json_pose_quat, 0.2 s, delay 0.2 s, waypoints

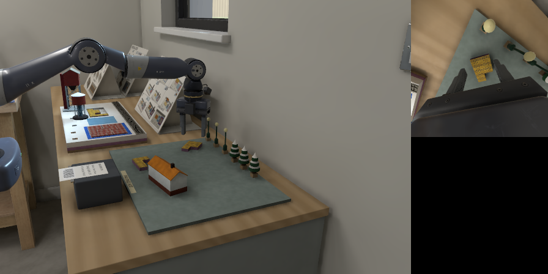R 741 -37 61, 0 0 -100, 75 -66 0, 65. Base. Camera 303 -1121 452, 39 86 -33, 91 -40 1
{"arm": {"position": [0.741, -0.037, 0.061], "rotation": [0.002, 0.911, 0.411, -0.001], "gripper": 0.065}, "base": [0.000, 0.000, 0.000]}

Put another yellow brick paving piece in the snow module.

{"arm": {"position": [0.745, -0.038, 0.057], "rotation": [0.003, 0.911, 0.412, 0.000]}}
